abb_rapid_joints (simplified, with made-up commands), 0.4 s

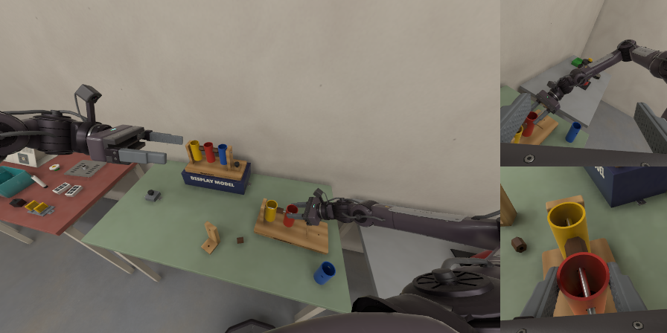R joints 23 81 -66 97 -3 21 -124, 479 -317 158, 57 59 -57, 72 -70 -1, 49. L joints 71 51 -48 97 -60 55 -104, 471 58 579, -23 -95 -19, -94 17 30, 110. Torso joints 880. Base. Camera 136 -25 797, 71 -21 -68, -28 -96 0
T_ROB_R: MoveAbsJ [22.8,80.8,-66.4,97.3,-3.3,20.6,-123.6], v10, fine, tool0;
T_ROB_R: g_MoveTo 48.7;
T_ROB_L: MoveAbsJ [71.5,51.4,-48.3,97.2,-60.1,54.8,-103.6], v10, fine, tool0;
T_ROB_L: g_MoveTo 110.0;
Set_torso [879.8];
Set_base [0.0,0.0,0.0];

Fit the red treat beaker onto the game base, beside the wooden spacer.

T_ROB_R: MoveAbsJ [23.3,79.7,-66.2,97.4,-4.1,19.5,-123.8], v30, fine, tool0;
T_ROB_R: g_MoveTo 40.8;
Set_base [0.0,0.2,0.0];
